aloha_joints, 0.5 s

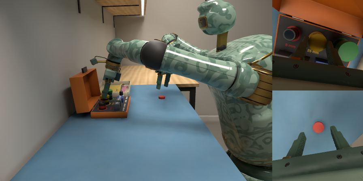R joints 149 45 -99 138 -108 110 -89, 437 -180 850, 17 -12 -98, -59 -81 -1, 60. L joints 134 3 -100 65 -118 101 -142, 699 -1 852, 31 5 -95, 14 -99 0, 42. Torso joints 71. Base. Camera 467 865 1087, 10 -96 -24, -99 -10 -3
[2.336, 0.045, -1.742, 1.133, -2.054, 1.761, -2.471, 0.38, 2.604, 0.785, -1.724, 2.414, -1.882, 1.915, -1.551, 0.54, 0.071, 0.000, 0.000, 0.000]

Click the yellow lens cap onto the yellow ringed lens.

[2.319, 0.043, -1.747, 1.131, -2.058, 1.748, -2.464, 0.23, 2.603, 0.785, -1.725, 2.410, -1.883, 1.915, -1.555, 0.54, 0.070, 0.000, 0.000, 0.000]
